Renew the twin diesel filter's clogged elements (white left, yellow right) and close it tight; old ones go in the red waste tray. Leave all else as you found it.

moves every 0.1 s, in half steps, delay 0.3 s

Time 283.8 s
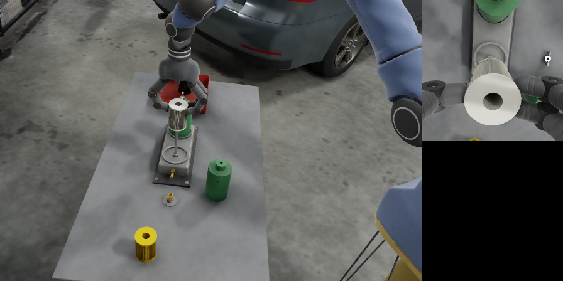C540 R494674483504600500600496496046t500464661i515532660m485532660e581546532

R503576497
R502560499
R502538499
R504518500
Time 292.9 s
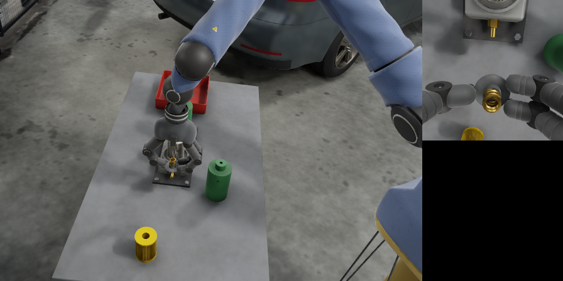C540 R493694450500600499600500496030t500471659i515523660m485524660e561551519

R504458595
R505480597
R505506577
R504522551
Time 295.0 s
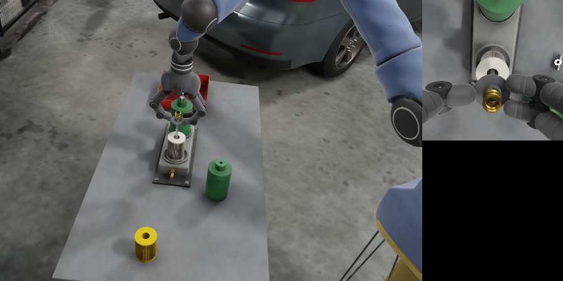C540 R494682483500600500600500496030t500471659i515523660m485524660e581551537

R504496498
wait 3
R504496500
hold
hold
R504516498
R504538498
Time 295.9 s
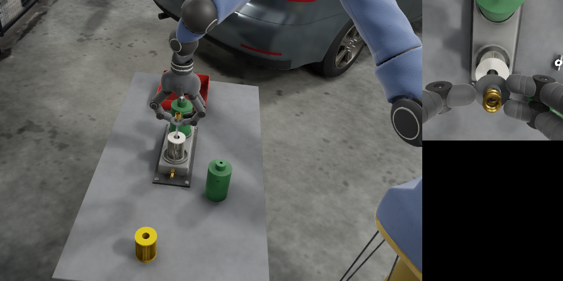C540 R494682483500600500600500496030t500471659i515523660m485523660e581551537

R502550499
R502552499
R504546498
R504534498
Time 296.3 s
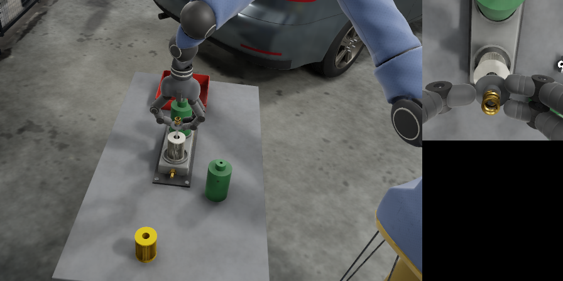C540 R494688483500600500600500496029t500471659i515522660m485523660e579553537

R504516498
hold
hold
Rt500503499i500498499m500498499
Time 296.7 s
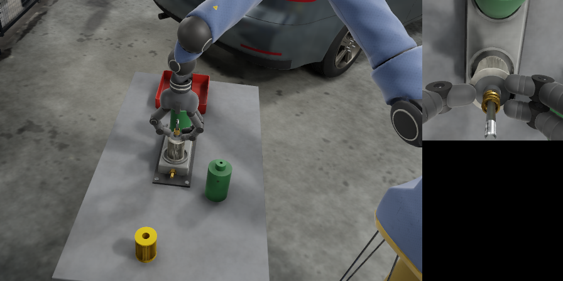C540 R494698483500600500600500496029t500471659i515522660m485523660e574558538

R504494498t500500499i500500501m500500501
Rt500498500i500502500m500502500
R502492499t500497500i500503500m500503500
R502484499t500496500i500505500m500505500
R502476499t500496500i500508500m500507500
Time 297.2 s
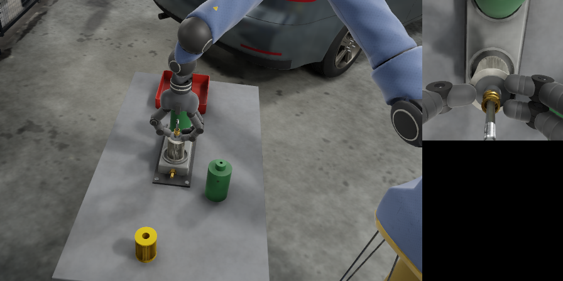C540 R494698483500600500600500496029t500471659i515522660m485523660e574558538

R504462498t500498500
R504452498t500500501
R504464498t500501500
R502486499
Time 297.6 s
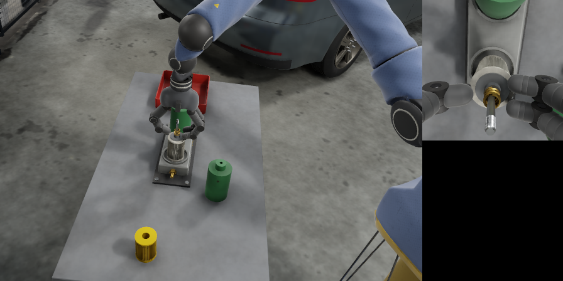C540 R494695483500600500600500496037t500467658i515526660m485527660e576557538

hold
R502498499
R504492498t500497500i500504500m500504500
R504466498t500494507i500512513m500512513
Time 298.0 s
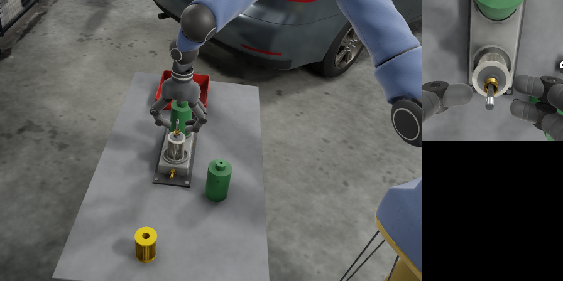C540 R494689483500600500600500496041t500467659i515531660m485531660e578554538

R504438498t500484517i500519518m500519518
R505414497t500481517i500516515
R510408493i500509507m500509507
R527428478t500491504i500504502m500504502
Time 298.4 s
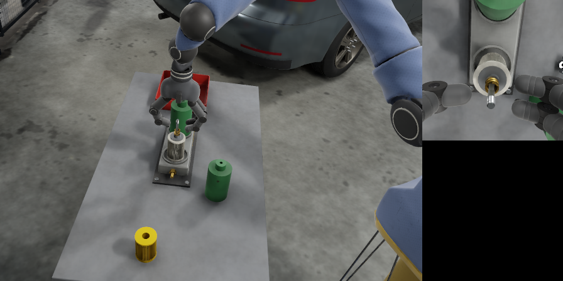C540 R494686483500600500600500496048t500465660i515535663m485535663e579553537

R549458462t500498500m500502500
R565498450t500501499
R574528441
R576546440
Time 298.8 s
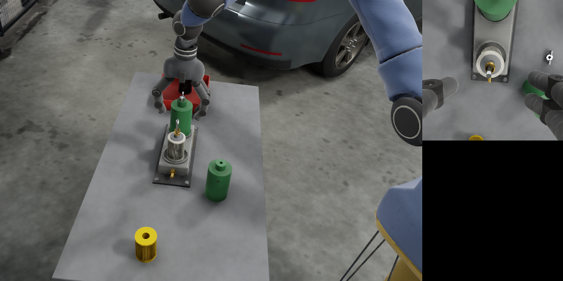C540 R497669481500600500600500496084t500445678i515552678m485552678e587545536

R574554441
R574560441
R570562446
R557552456497498499500
